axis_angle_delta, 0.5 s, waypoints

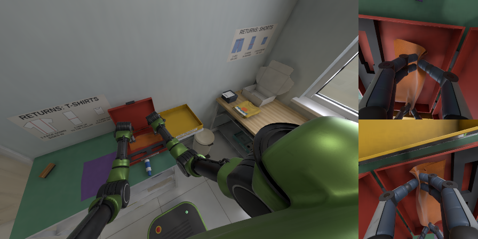R 691 -114 829, -3 1 -100, -99 13 3, 0, tips 0 -8 143, 12 9 146, -12 10 146. L 696 73 830, -2 0 -100, 100 2 -2, 0, tips 0 8 143, 12 -9 145, -12 -9 145. Base. Camera 106 -34 1615, 59 -29 -75, -43 -90 0

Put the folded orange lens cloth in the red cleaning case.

right position: 2.6 0.1 -0.4; rotation: -0.03 -0.36 0.93 3.9; gripper: 0.0; thumb: 0.0 0.6 -0.2; index: 0.0 -0.6 -0.2; middle: 0.0 -0.6 -0.2
left position: 0.5 0.0 -0.4; rotation: 0.01 -0.73 0.69 1.5; gripper: 0.0; thumb: 0.0 -0.5 -0.2; index: 0.0 0.4 -0.2; middle: 0.0 0.5 -0.2
base: 0.0 0.0 0.0
